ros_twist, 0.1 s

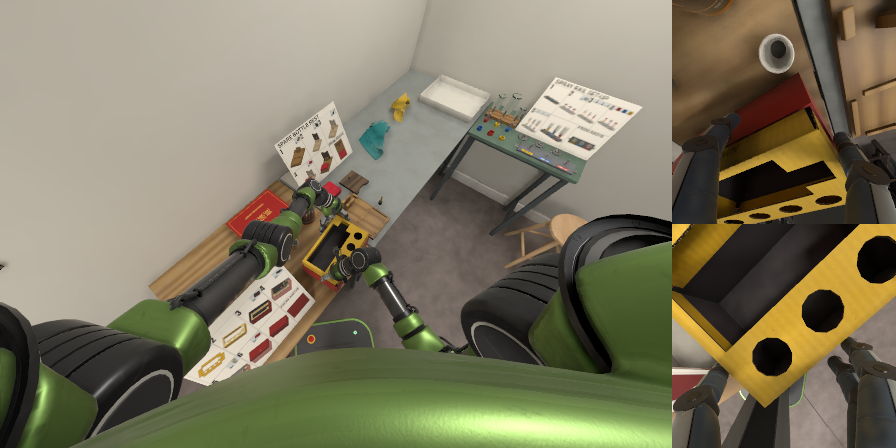R 346 -53 899, 19 4 -98, 21 -98 0, 113, tips 0 -67 148, 12 70 148, -12 57 152. L 569 -70 888, -27 -10 -96, 22 -98 4, 112, tips 0 65 149, 12 -57 152, -12 -70 149. Base. Camera 98 -10 1783, 47 -6 -88, -13 -99 0

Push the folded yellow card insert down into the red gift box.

right_twist: {linear: {x: -0.040, y: -0.027, z: 0.163}, angular: {x: 0.00, y: 0.00, z: 0.00}}
right_gripper: {position: 0.114}
right_thumb: {thumb_x: 0.000, thumb_y: -0.021, thumb_z: -0.002}
right_index: {index_x: 0.000, index_y: 0.018, index_z: -0.005}
right_middle: {middle_x: 0.000, middle_y: 0.041, middle_z: -0.010}
left_twist: {linear: {x: 0.019, y: 0.009, z: 0.165}, angular: {x: 0.03, y: -0.08, z: -0.18}}
left_gripper: {position: 0.113}
left_thumb: {thumb_x: 0.000, thumb_y: 0.040, thumb_z: -0.016}
left_index: {index_x: 0.000, index_y: -0.083, index_z: -0.025}
left_middle: {middle_x: 0.000, middle_y: -0.021, middle_z: -0.003}
cmd_vel: {linear: {x: 0.000, y: 0.000}, angular: {z: 0.00}}
